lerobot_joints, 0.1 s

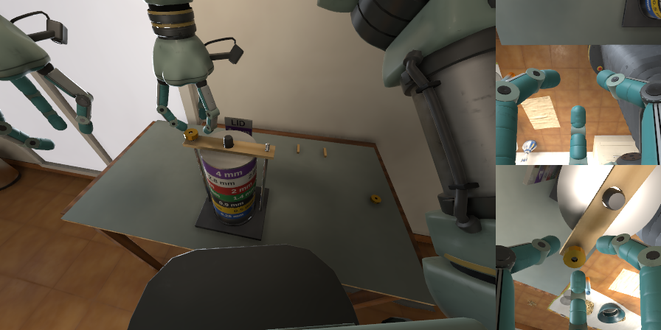R joints 125 -1 -95 78 -92 113 54, 430 84 326, 0 -1 -100, -97 24 0, 43, tips 0 -30 146, 26 15 146, -26 14 146. L joints 133 54 -94 109 -110 142 -70, 366 288 360, -1 -1 -100, 26 -97 0, 45, tips 0 30 147, 26 -15 147, -26 -15 147. Torso joints 323. Base. Head -3 47. Camera 105 -1 538, 68 -4 -73, -6 -100 0
{"right_j1.pos": 124.9, "right_j2.pos": -0.6, "right_j3.pos": -95.3, "right_j4.pos": 77.5, "right_j5.pos": -92.2, "right_j6.pos": 113.3, "right_j7.pos": 54.0, "right_grip.pos": 30, "right_thumb_x.pos": 0.0, "right_thumb_y.pos": -29.9, "right_thumb_z.pos": 146.1, "right_index_x.pos": 25.6, "right_index_y.pos": 15.0, "right_index_z.pos": 146.2, "right_middle_x.pos": -25.6, "right_middle_y.pos": 14.4, "right_middle_z.pos": 146.1, "left_j1.pos": 132.9, "left_j2.pos": 54.4, "left_j3.pos": -93.9, "left_j4.pos": 109.3, "left_j5.pos": -110.2, "left_j6.pos": 142.0, "left_j7.pos": -70.1, "left_grip.pos": 31, "left_thumb_x.pos": 0.0, "left_thumb_y.pos": 30.5, "left_thumb_z.pos": 146.9, "left_index_x.pos": 26.3, "left_index_y.pos": -14.9, "left_index_z.pos": 146.8, "left_middle_x.pos": -26.1, "left_middle_y.pos": -15.2, "left_middle_z.pos": 146.8, "t1.pos": 323.4, "forward.pos": 0.0, "left.pos": 0.0, "turn_left.pos": 0.0, "pan.pos": -3.2, "tilt.pos": 46.8}

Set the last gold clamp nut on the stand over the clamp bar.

{"right_j1.pos": 125.8, "right_j2.pos": 7.4, "right_j3.pos": -95.5, "right_j4.pos": 85.6, "right_j5.pos": -92.0, "right_j6.pos": 113.3, "right_j7.pos": 44.9, "right_grip.pos": 31, "right_thumb_x.pos": 0.0, "right_thumb_y.pos": -29.2, "right_thumb_z.pos": 146.3, "right_index_x.pos": 25.4, "right_index_y.pos": 15.1, "right_index_z.pos": 146.3, "right_middle_x.pos": -26.5, "right_middle_y.pos": 15.3, "right_middle_z.pos": 146.1, "left_j1.pos": 130.2, "left_j2.pos": 52.9, "left_j3.pos": -91.4, "left_j4.pos": 109.6, "left_j5.pos": -110.9, "left_j6.pos": 142.0, "left_j7.pos": -55.5, "left_grip.pos": 31, "left_thumb_x.pos": 0.0, "left_thumb_y.pos": 30.6, "left_thumb_z.pos": 146.8, "left_index_x.pos": 26.5, "left_index_y.pos": -14.9, "left_index_z.pos": 146.7, "left_middle_x.pos": -26.2, "left_middle_y.pos": -15.5, "left_middle_z.pos": 146.8, "t1.pos": 323.4, "forward.pos": 0.0, "left.pos": 0.3, "turn_left.pos": 0.0, "pan.pos": -3.2, "tilt.pos": 46.8}
